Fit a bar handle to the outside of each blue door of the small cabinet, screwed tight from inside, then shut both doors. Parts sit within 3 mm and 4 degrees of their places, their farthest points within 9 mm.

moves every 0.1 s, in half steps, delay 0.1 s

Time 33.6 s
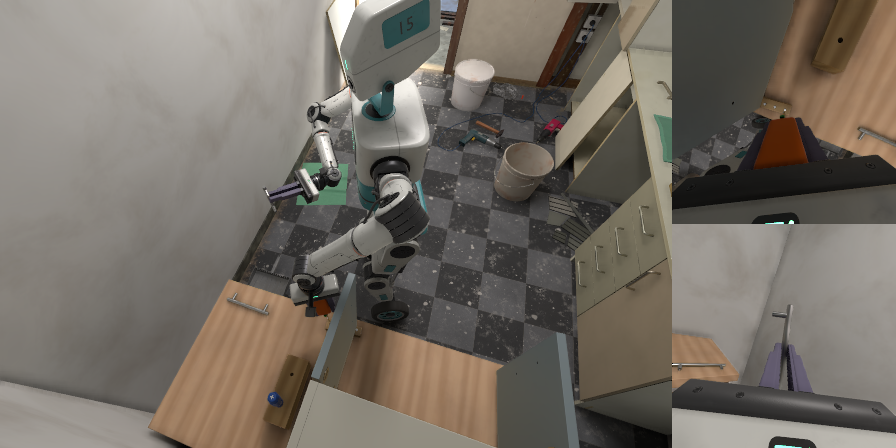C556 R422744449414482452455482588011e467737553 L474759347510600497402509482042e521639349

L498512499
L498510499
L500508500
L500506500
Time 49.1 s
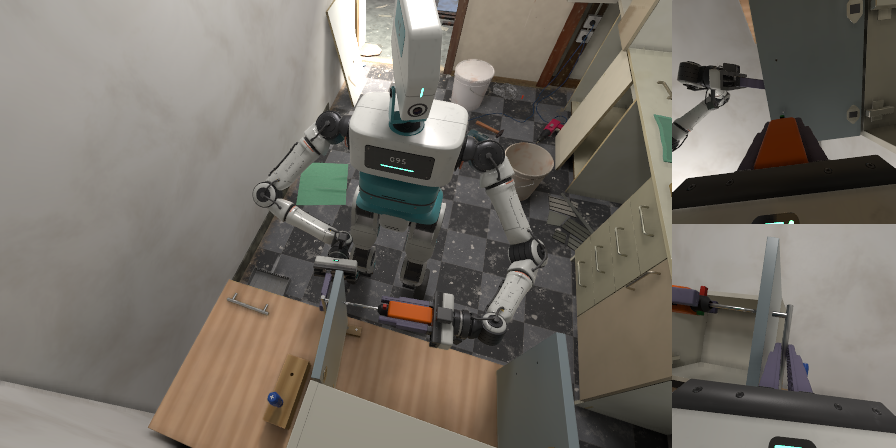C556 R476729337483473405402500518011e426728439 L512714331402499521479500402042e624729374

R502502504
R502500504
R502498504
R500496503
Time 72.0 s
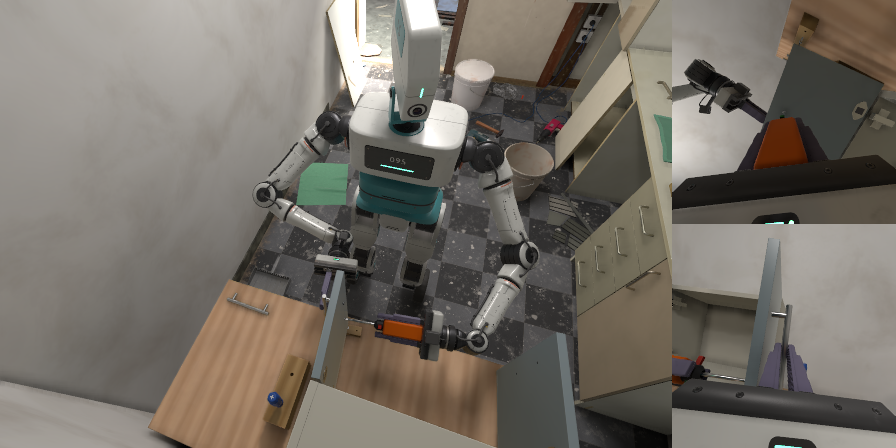C556 R476729338482474405402498519011e426728440 L511746331402499521482550416042e621735377

R540504498501484496500 L473496519
R528502499500488497500 L483496512500506500500
R514502498500494497500 L495498506500504500500
R503500500500498497500 L506498499500502500500
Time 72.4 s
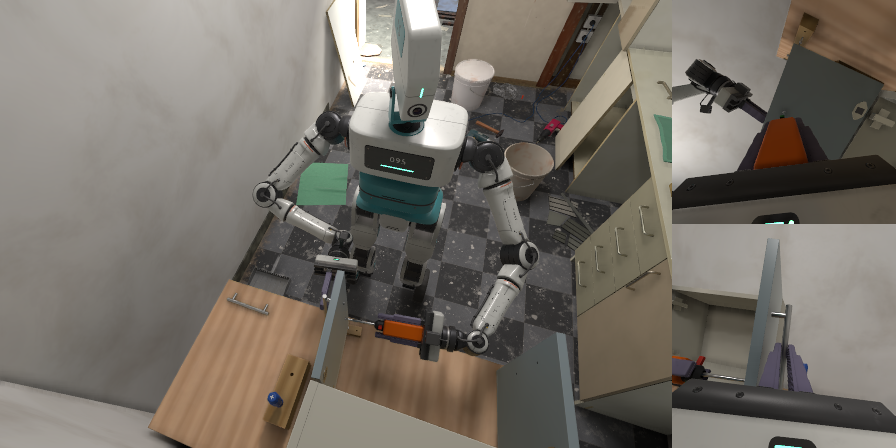C556 R477729338483474405402498518011e426728440 L512746331402500521481551416042e621735377

R499500502502500497500
R498500506504500498500 L499498502
R499498504503500500500
R500500503
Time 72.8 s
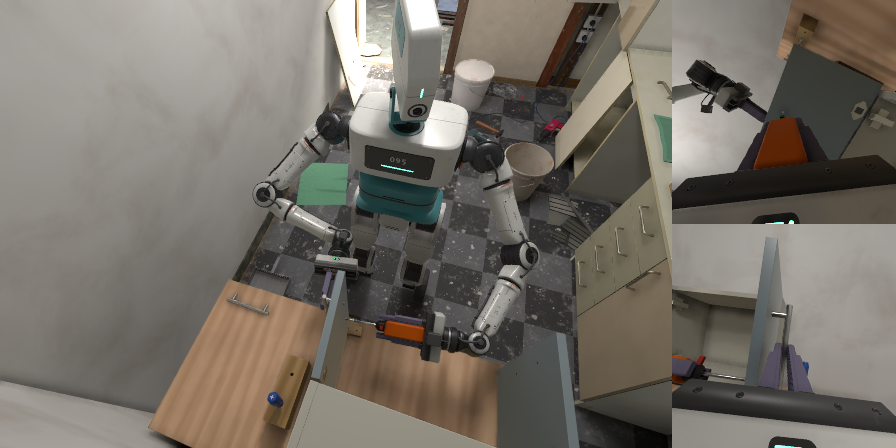C556 R477730338483475405402500518011e426728440 L512746330402499522481551416042e621735377

R500500500498500499500
R500500497497500500500
R498500496494500501500
R499500494493500502500
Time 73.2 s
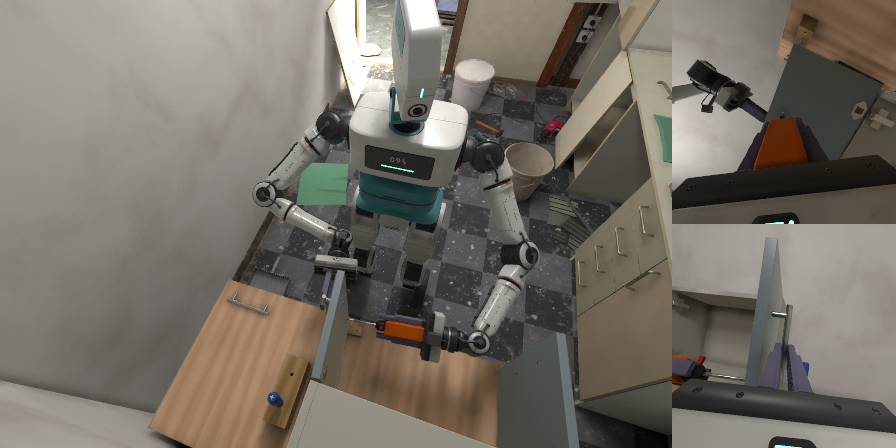C556 R477730338483474405401500517011e426728440 L512746331402499522481551416042e621735377

R498498496e505498491
L499500502
R501496498500500500500
R502496501503500500500
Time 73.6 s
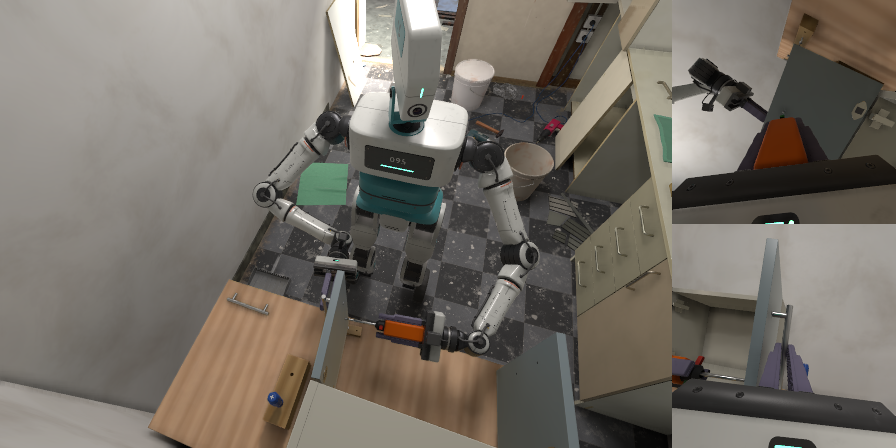C556 R477730338483472405402500517011e426728440 L512746331402499522481551416042e621735377

R502496504506500499500
R501498506507500498500
R502498504
R502500504 L499498502498500499500
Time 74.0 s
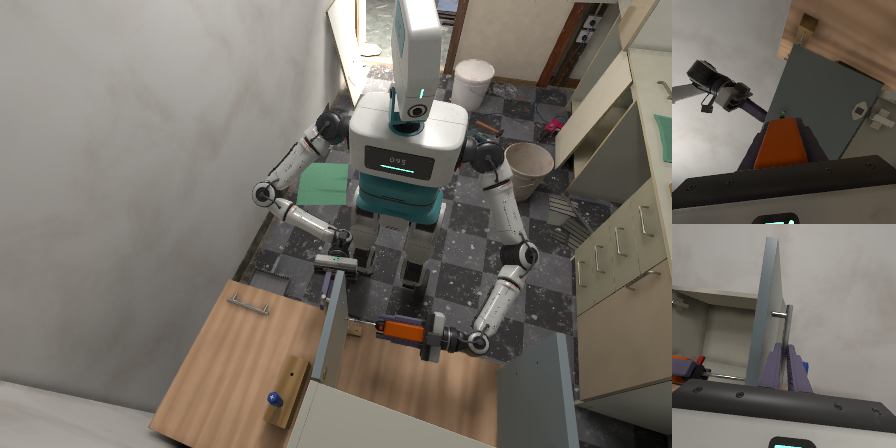C556 R477730338483475405402500518011e426728440 L512746330402499522481551416042e621735377

R502500501500500500500
R501500498496500499500
R499500494492500501500
R499500494492500501500
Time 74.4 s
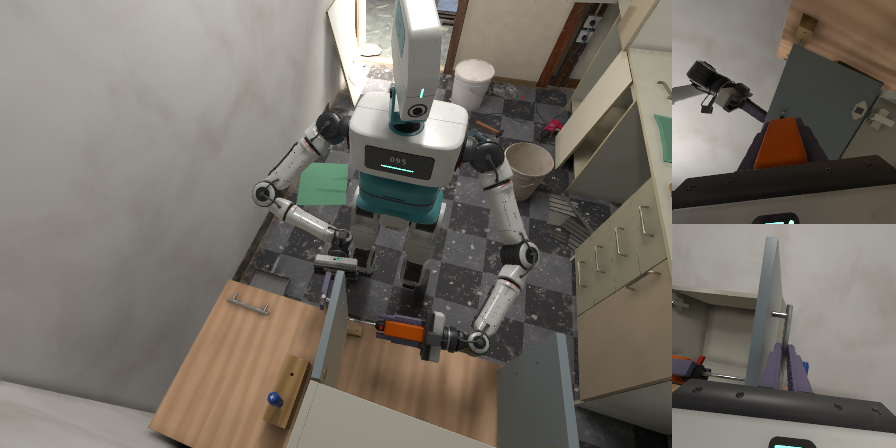C556 R477730338483475405402500518011e426728440 L512746331402499522481550416042e621735377

R499498494
hold
R501496498500500500500
R502496501503500500500
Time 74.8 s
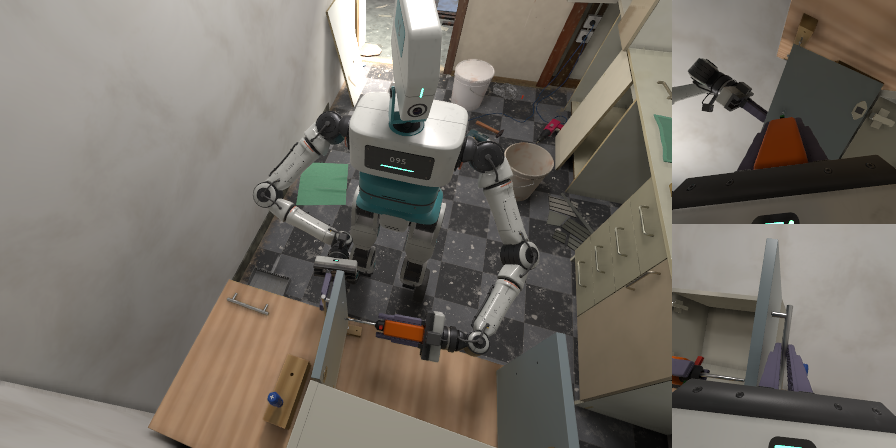C556 R476730338483472405402500518011e426728440 L512746331402499522481550416042e621735377

R502498501
R503498500
R508500499500496500500 L494498505500502500500
R518500499501494498500 L487496510
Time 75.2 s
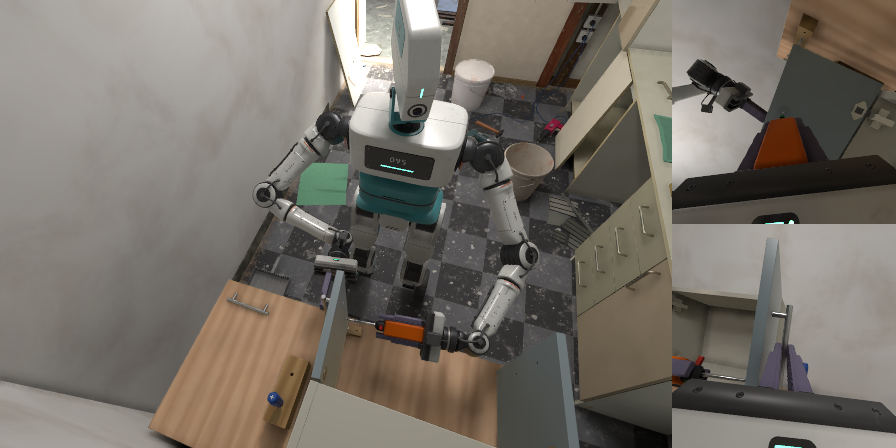C556 R477730338483473405402500518011e426728440 L512746331402499522481550416042e621735377

R527500501501492498500 L481496515500504500500
R537502501502488497500 L475496519
R543504500502484497500 L472496524499506502500
R546504500 L468496526
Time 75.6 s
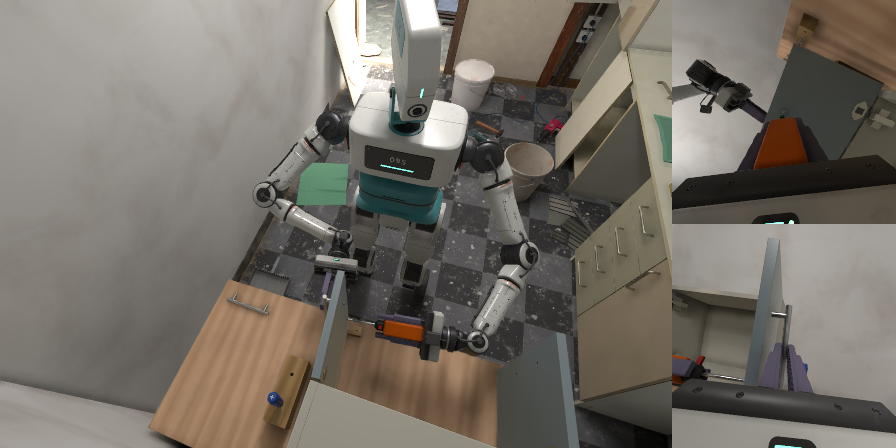C556 R477729338483474405402498518011e426728440 L511746331402500521481550416042e621735377

R548504499 L465496526
hold
hold
hold
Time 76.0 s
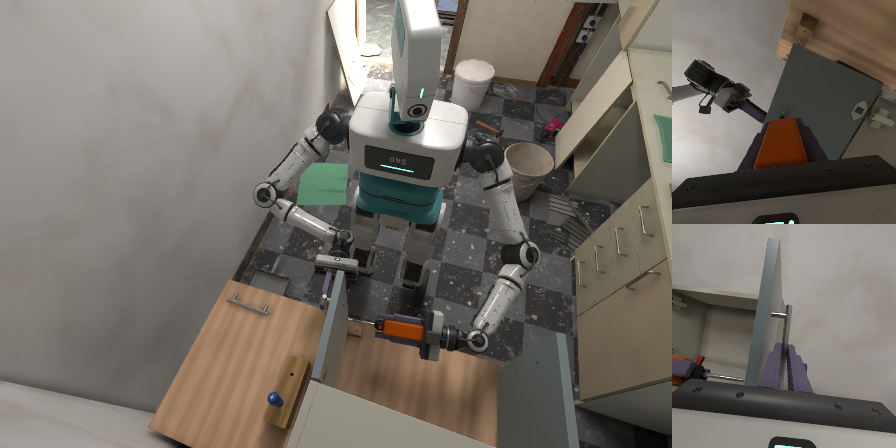C556 R477729338482474405402498519011e427728440 L511746331402500521482550415042e622735377

hold
hold
hold
R547504498 L466496524
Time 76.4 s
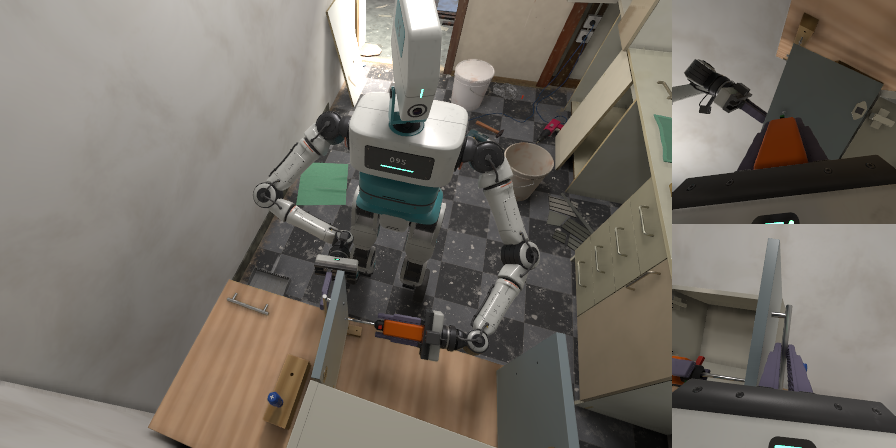C556 R477729338482474405402498519012e427728440 L511746331402500521482550415042e622735377

hold
hold
hold
L465494526
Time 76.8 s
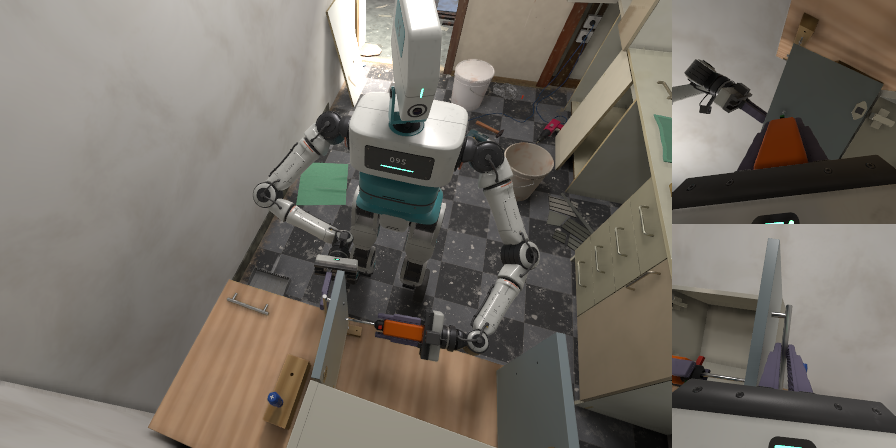C556 R477729338482474405402498519011e426728440 L511746331402499521482550415042e621735377

hold
L463496525
L463496525500508503500
hold
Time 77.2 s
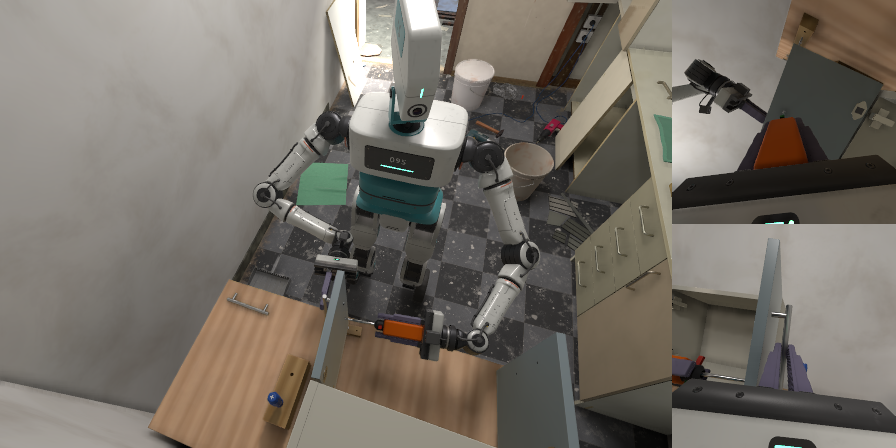C556 R477729338482474405402498519011e426728440 L511746331402499521482550416042e621735377

hold
hold
R548504499
hold
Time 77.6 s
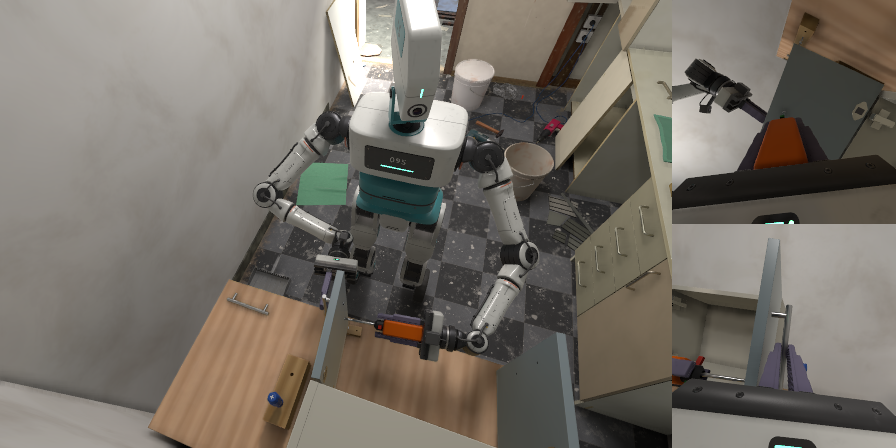C556 R476729338482474405402498519011e426728440 L511746331402499521481551416042e621735377

L466494524
R541504499502484497500 L471496521
R528504499501488496500 L482496514499506502500
R517502498500492497500 L492496507500504500500
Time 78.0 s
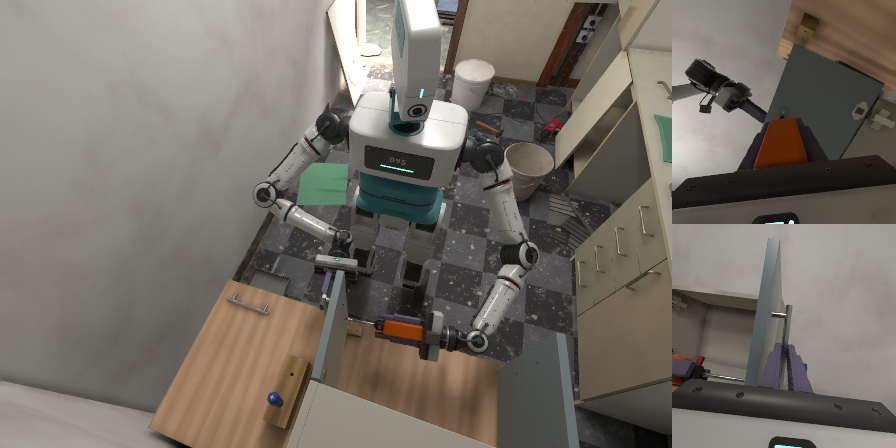C556 R477729338482474405402498519011e426728440 L511746331402499521481550416042e621735377

R506502499500496497500 L504498501498502499500
R500502503502500497500e498494499 L504498501
R498500506505500496500 L499498502
R498500506
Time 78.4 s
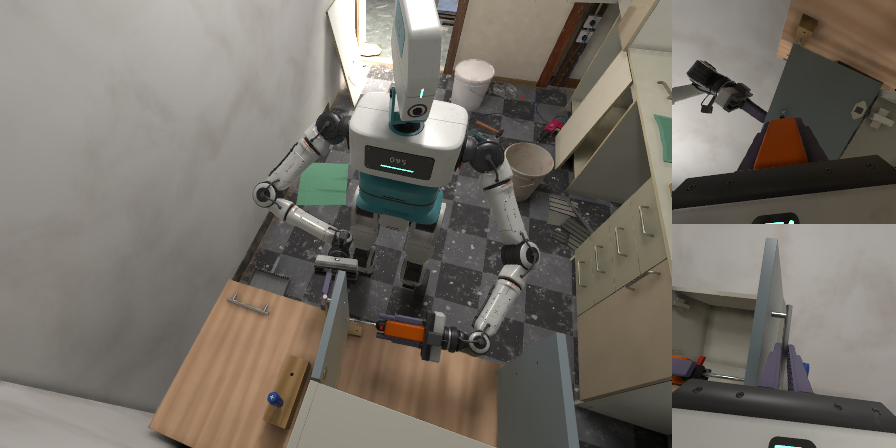C556 R477730338483475405402500518011e426727440 L512746330402499522481550416042e621735377

R499500504503500500500 L498498503
R500500503500502500500
R498502499497500500500
R499502494494500501500
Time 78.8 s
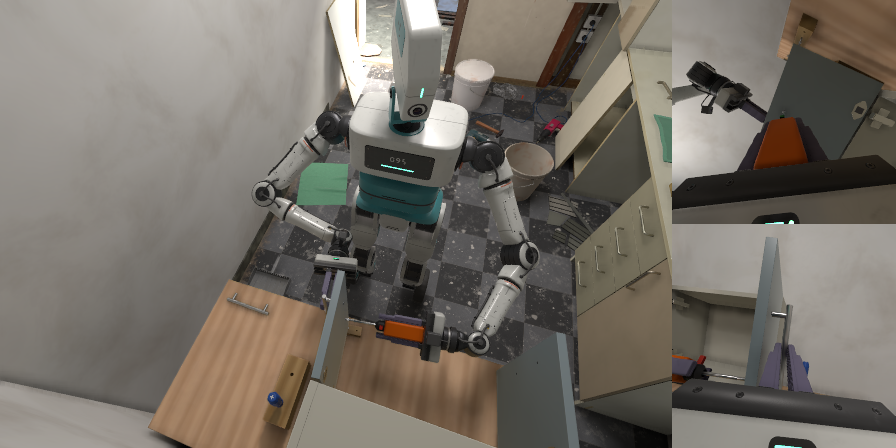C556 R477730338483475405402500517011e426727440 L512746330402499522481550416042e621735377

R498500493492502501500
hold
R499498494494500501500
R500498497500500500500
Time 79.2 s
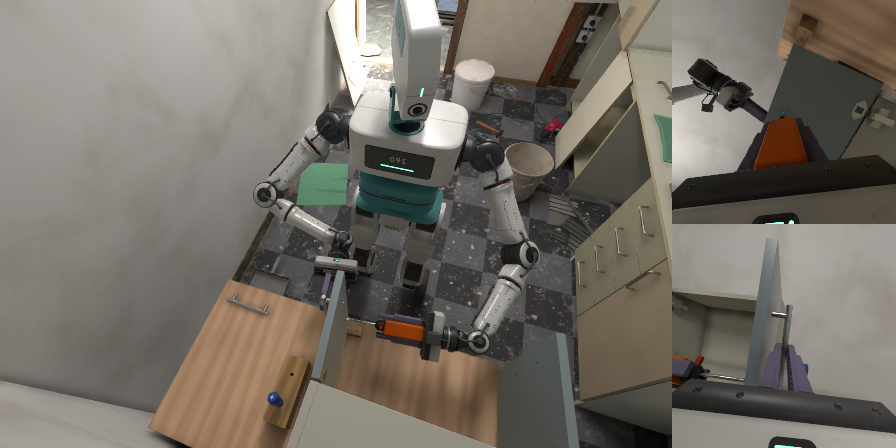C556 R477730338483472406402500518011e427728440 L512746331402500522481550415042e621735377

R502498501503500500500
R502498504507498498500
R502498507510498497500
R502498507508500499500
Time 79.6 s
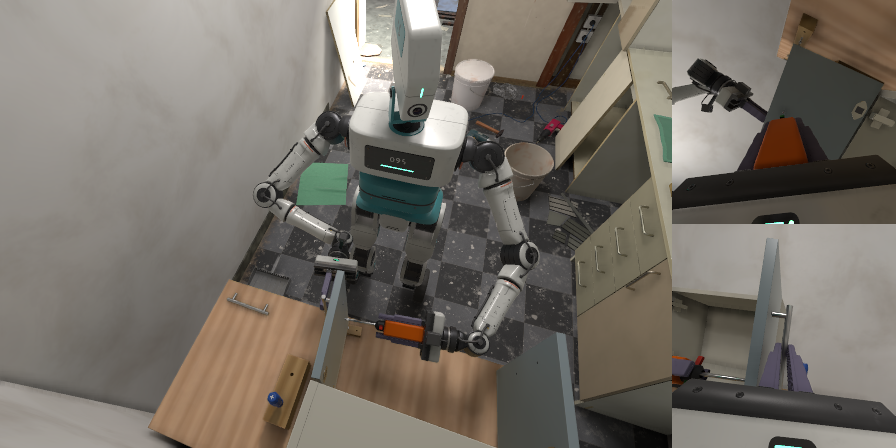C556 R477730338483475405402500518011e426728440 L512746331402499522481550416042e621735377

R502500507 L499498502500500500500
R502500501498500499500
R501502498494500501500 L500498503
R501500496492500501500
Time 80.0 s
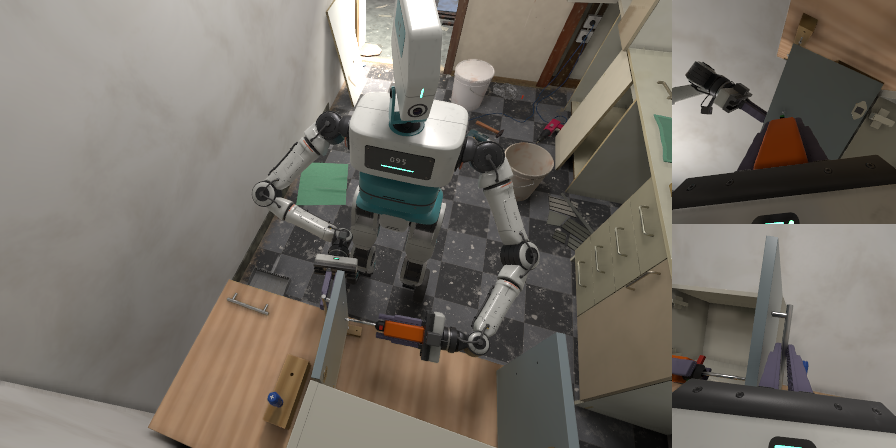C556 R477730338483476404402500518011e426728440 L512746331402499522481550416042e621735377

R500500493490500503500
R499498492490500503500
hold
R500498497500500500500
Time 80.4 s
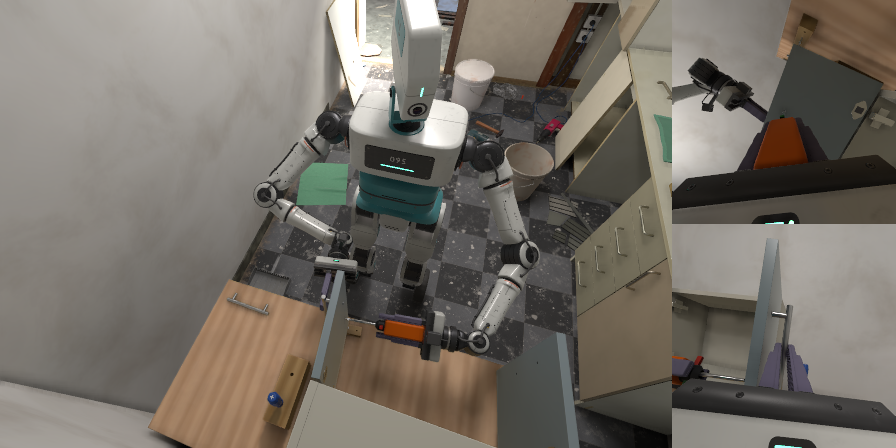C556 R476730338483471406402500518011e427729440 L512746331402500521481550415042e621735377

R502496501506500499500
R502498501
hold
R506500499501496498500 L496498505
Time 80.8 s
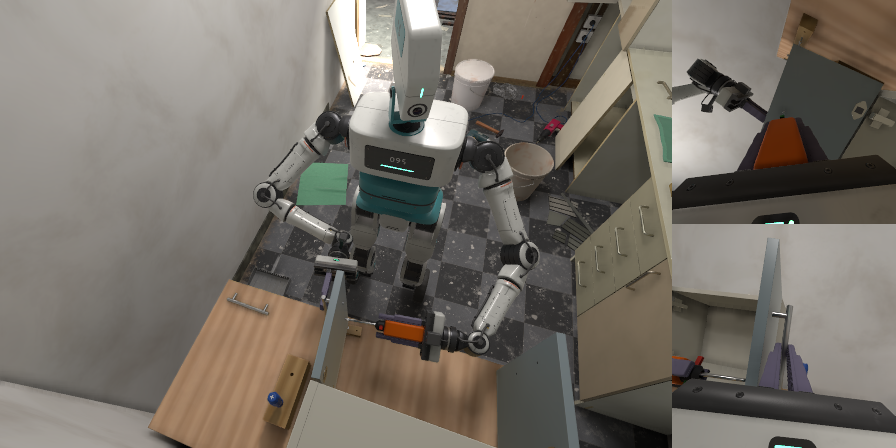C556 R477729338483473405402499518011e426728440 L512746331402499522481550416042e621735377

R514500501501494498500 L488498509500502500500
R523502500501494498500 L483498512500504500500
R532502502501490498500 L478496516
R537504501502488497500 L474496521500506500500
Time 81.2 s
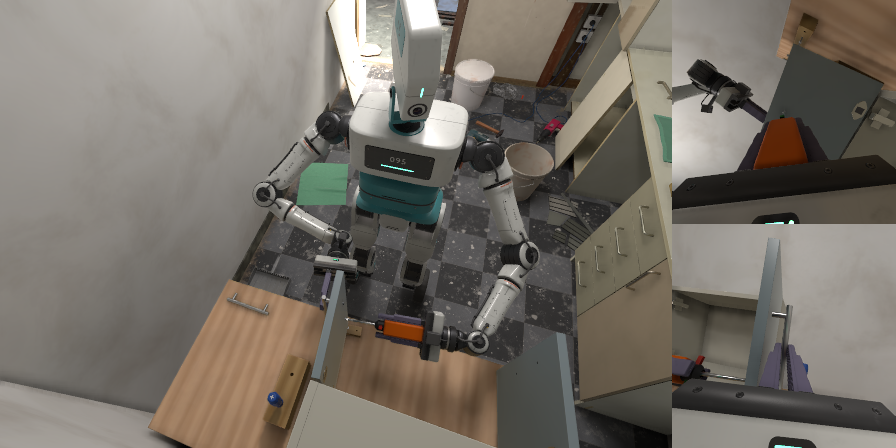C556 R477729338483473405402498518011e426728440 L512746331402499522481550416042e621735377

R543506500504486495500 L470496522
R546506500 L469496524
R546506500502484497500
hold
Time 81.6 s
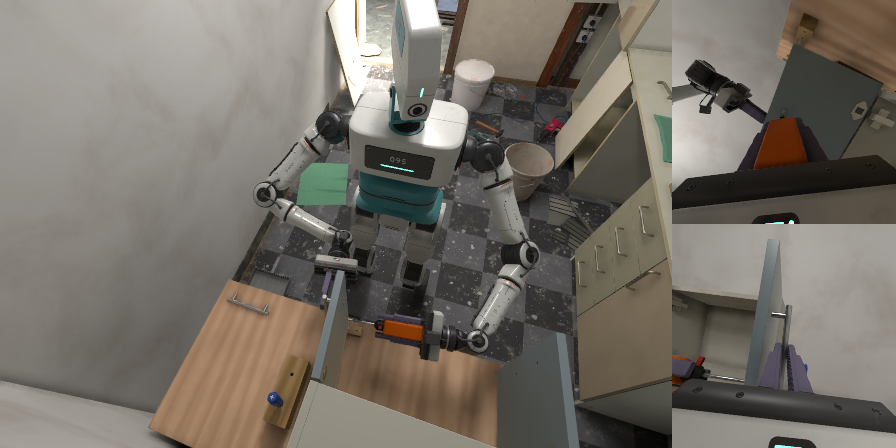C556 R477729338482473405402498519011e427728440 L511746331402500521482550415042e622735377

hold
hold
hold
hold
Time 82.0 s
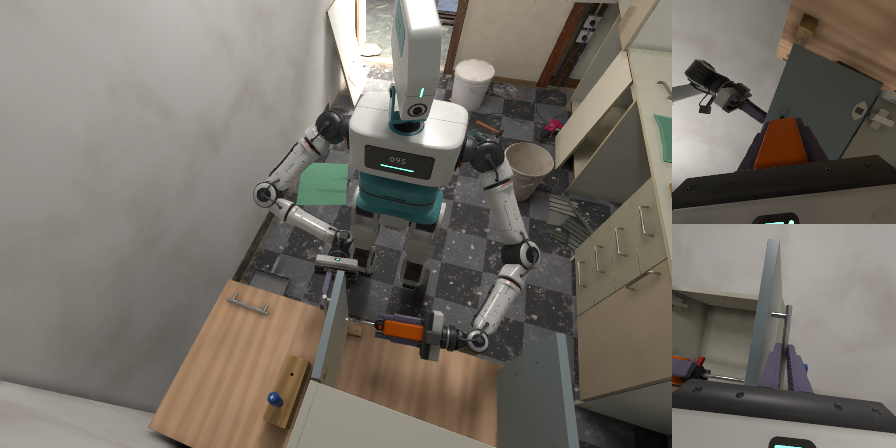C556 R477729338483473405402498519011e427728440 L511746331402500521482550416042e622735377

L466494524500508503500
R547506498502482497500 L465494526
L465494526
hold
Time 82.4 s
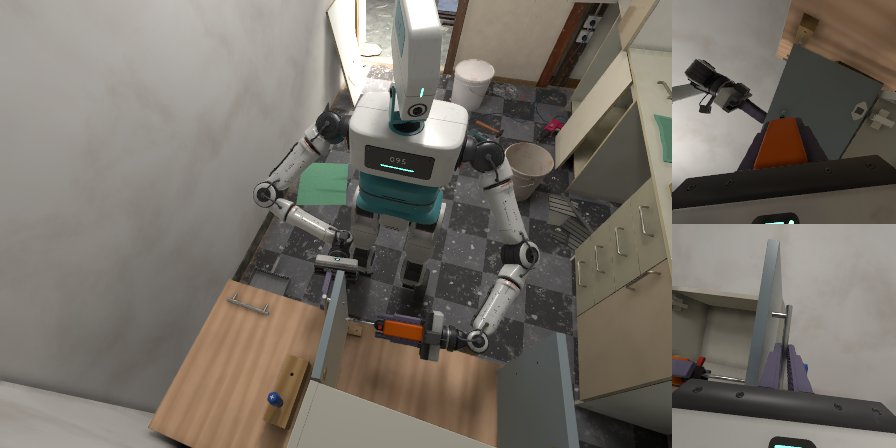C556 R477729338483473405402499518011e426728440 L511746331402500521482550416042e621735377

L465494526
hold
hold
hold
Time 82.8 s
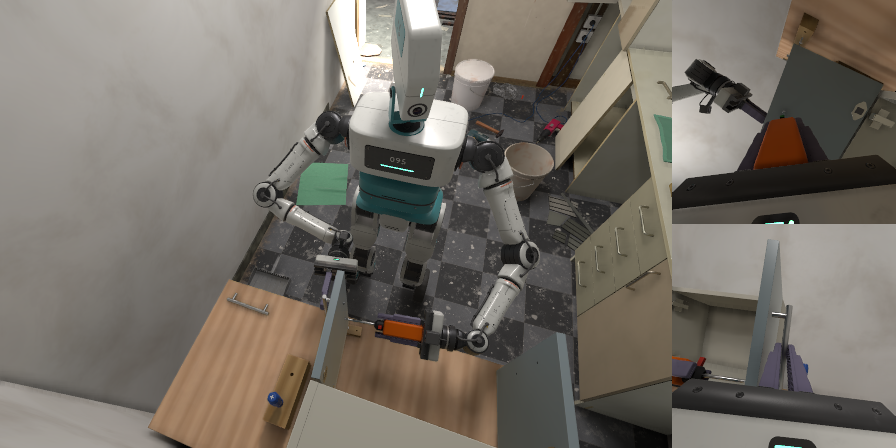C556 R477729338483473405402499518011e426728440 L511746331402500521482550416042e621735377

L465494526
hold
hold
L465494526
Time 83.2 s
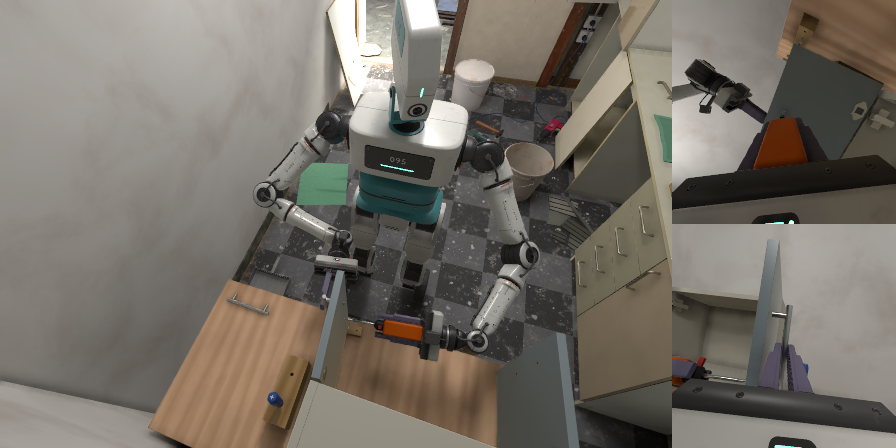C556 R477729338483473405402499518011e426728440 L511746331402500521482550416042e621735377

L462494526
hold
R548506499
hold
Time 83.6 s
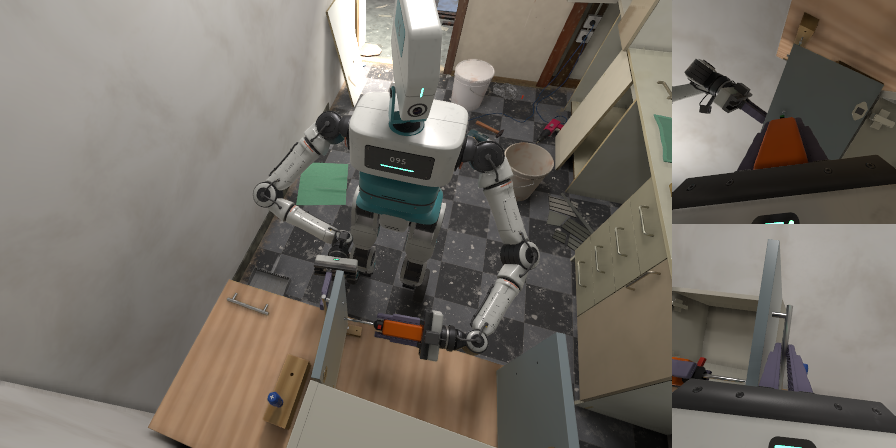C556 R477729338483473405402499518011e426728440 L511746331402500521482550416042e621735377

hold
hold
hold
L462494526
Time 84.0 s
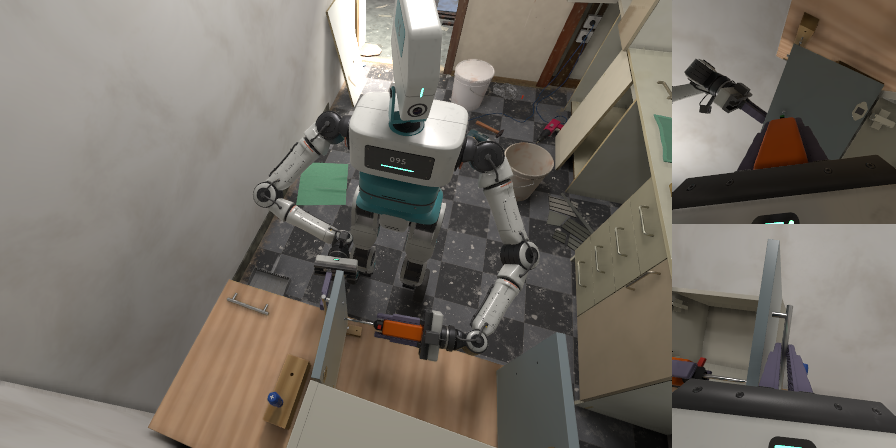C556 R477729338483473405402500518011e427729440 L511746331402500521482550416042e621735377

hold
hold
hold
hold
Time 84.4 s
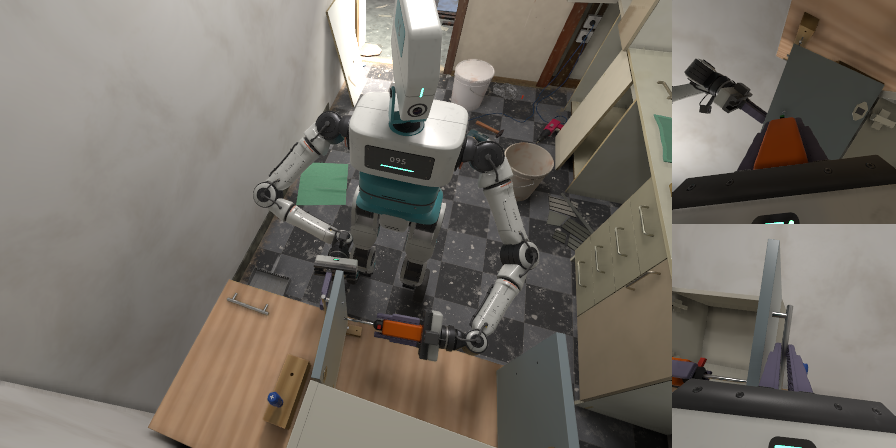C556 R477729338483473405402500518011e427729440 L511746331402499521482550416042e621735377

hold
hold
hold
R548504499504484501500 L465494526
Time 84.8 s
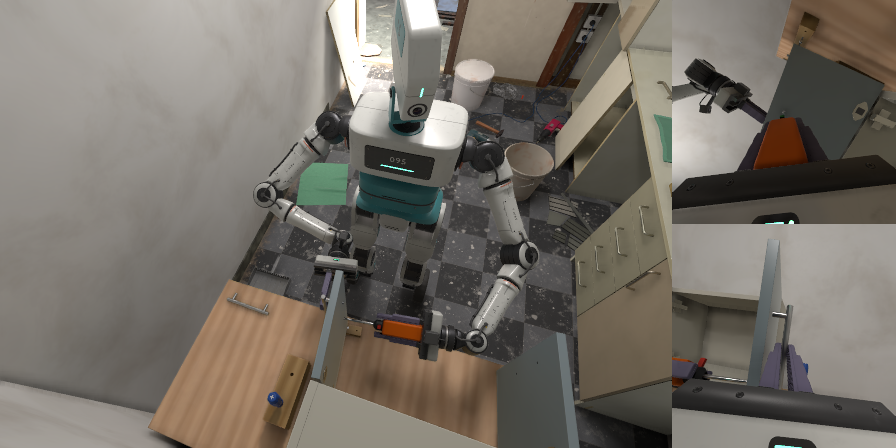C556 R477729338482473405402500518011e427729440 L511746331402499521481550416042e621735377

hold
hold
hold
R536504500503486500500e498492493 L475494519e478510499
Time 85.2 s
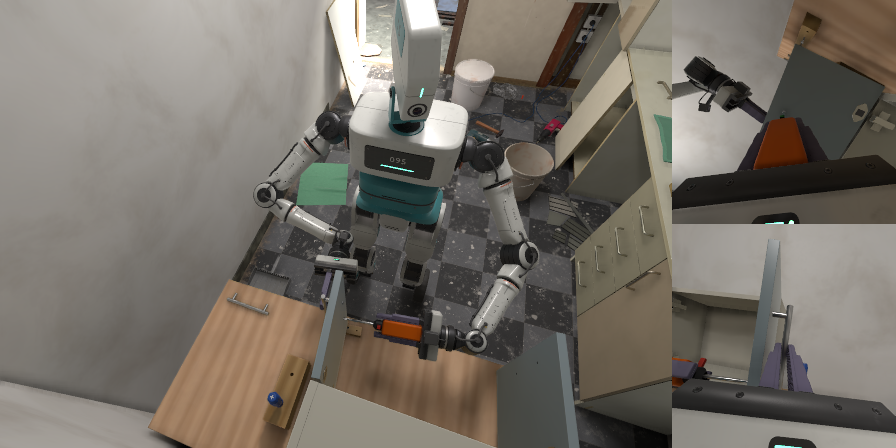C556 R477729338482473405402500519011e427729440 L510746331402499521482552417042e621735377

R523504500502490501500 L484496511494504501500
R511502499502494501500 L494496505
R501502498502498501500 L503496500494502501500
R498502499 L512490497
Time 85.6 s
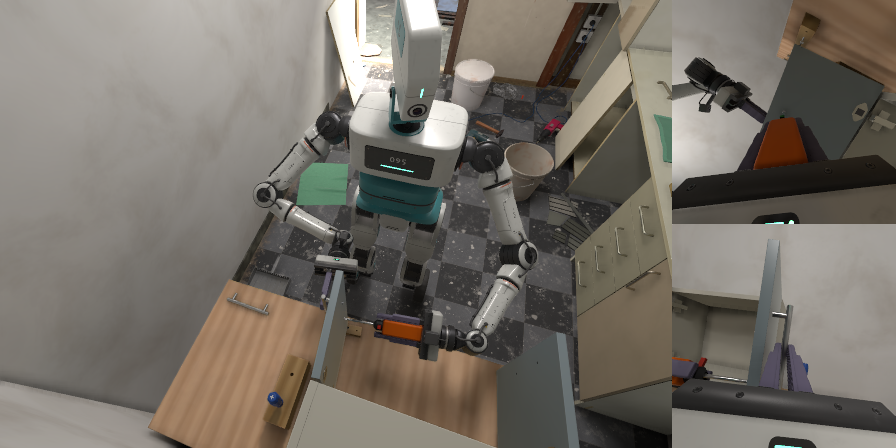C556 R477729338483473405402500518011e426728440 L511746331402500522481551416042e621736377

L521478496
L518448496
L507422498
L501406498
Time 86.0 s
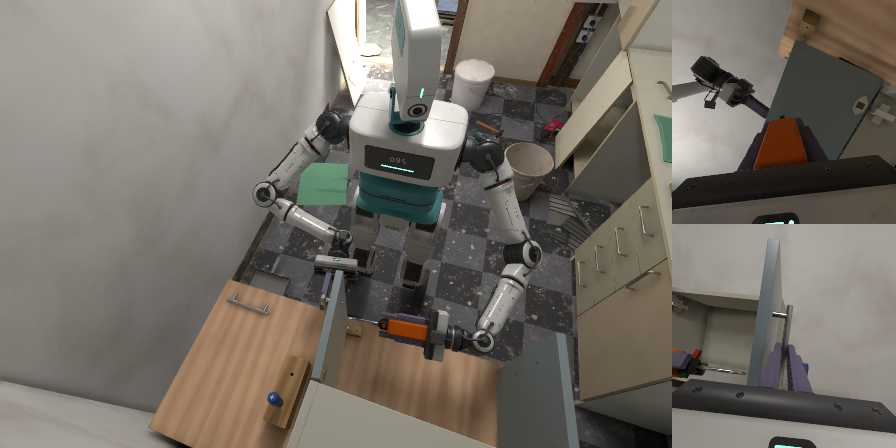C556 R477729338483473405402500518011e426728440 L514740330402499522481550416042e623733377

L500402500
L498412499
L498428499
L494456501
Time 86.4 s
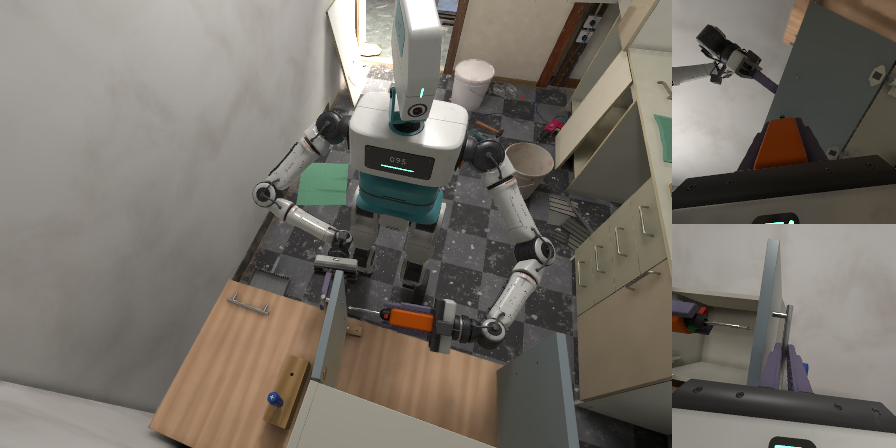C556 R477729338483473405402500518011e426728440 L514718330402500522481550416042e628724373

L489478501
L489494501
L492498501
R503502500 L490500503
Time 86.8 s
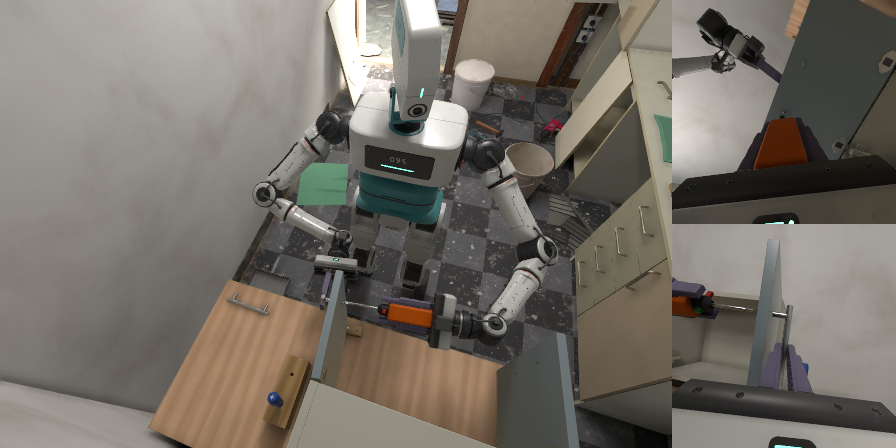C556 R477729338483473405402500518011e426728440 L512714331402500522481550416042e627723372

R508502499500498500500 L489498504
R517502498502494501500 L484498508500502500500
R526504499502492501500 L477498513
R534504498503490500500 L474496518500504503500
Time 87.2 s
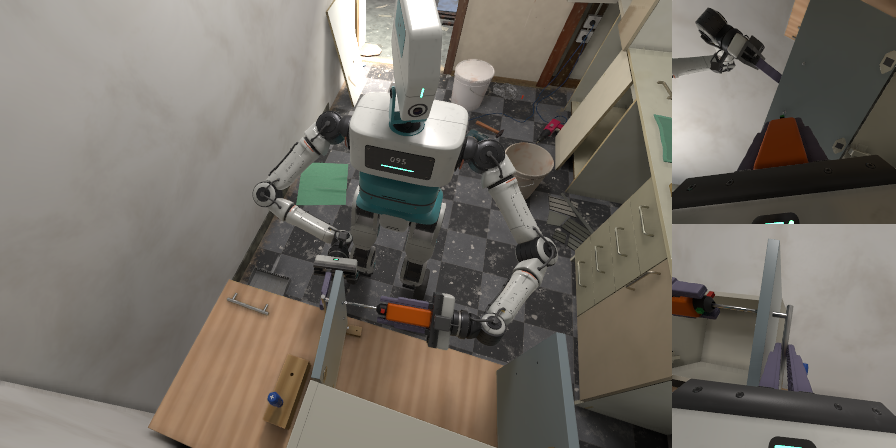C556 R476729338483473405402500518011e426728440 L511714331403500522481550416042e627723372

R544504499503486500500 L469494521
R548504499 L466492524
R551504499504482501500 L465492529
L464496530500510503500
